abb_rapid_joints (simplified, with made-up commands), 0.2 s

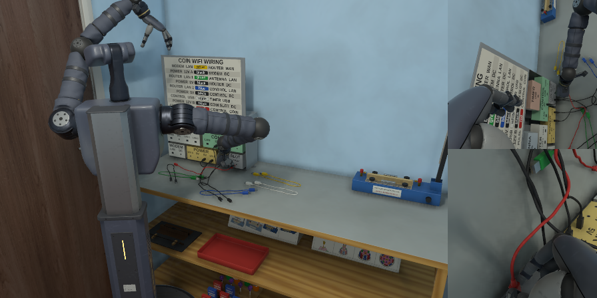R joints 49 72 -81 103 29 -37 -21, 526 -422 803, 46 -61 -64, 46 78 -42, 0, tips 19 36 124, 16 57 125, 7 45 63, -10 43 56, -22 42 51. L joints 143 -3 -85 42 -47 96 156, 422 -93 1450, 15 16 -97, -13 98 15, 96, tips 15 12 123, 21 -106 124, 4 -106 125, -13 -107 122, -28 -104 102. Torso joints 701. Base. Camera -1350 -373 1599, 94 -1 -35, -2 -100 -3
T_ROB_R: MoveAbsJ [48.6,71.5,-80.6,103.4,29.4,-37.3,-21.5], v10, fine, tool0;
T_ROB_R: g_MoveTo 0.0;
T_ROB_R: Set_thumb [18.9,36.2,123.6];
T_ROB_R: Set_index [16.0,56.5,125.0];
T_ROB_R: Set_middle [6.5,45.1,62.7];
T_ROB_R: Set_ring [-9.9,42.9,55.8];
T_ROB_R: Set_little [-21.7,41.6,50.9];
T_ROB_L: MoveAbsJ [142.7,-3.5,-84.9,42.1,-46.8,96.4,156.2], v10, fine, tool0;
T_ROB_L: g_MoveTo 96.0;
T_ROB_L: Set_thumb [15.1,12.0,123.1];
T_ROB_L: Set_index [21.1,-105.7,124.2];
T_ROB_L: Set_middle [4.0,-106.2,125.3];
T_ROB_L: Set_ring [-12.5,-106.9,121.6];
T_ROB_L: Set_little [-28.1,-104.4,102.2];
Set_torso [701.0];
Set_base [0.0,0.0,0.0];

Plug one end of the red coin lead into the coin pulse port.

T_ROB_R: MoveAbsJ [48.8,72.3,-80.7,102.8,30.2,-36.3,-22.5], v40, fine, tool0;
T_ROB_R: Set_thumb [15.7,60.1,113.6];
T_ROB_R: Set_index [21.7,30.1,111.4];
T_ROB_R: Set_middle [6.5,45.1,62.6];
T_ROB_R: Set_ring [-10.0,42.4,56.0];
T_ROB_R: Set_little [-21.0,40.7,51.5];
T_ROB_L: MoveAbsJ [142.6,-3.8,-85.0,41.5,-46.8,96.5,156.0], v20, fine, tool0;
T_ROB_L: Set_thumb [15.0,12.0,123.1];
T_ROB_L: Set_index [21.1,-105.6,124.2];
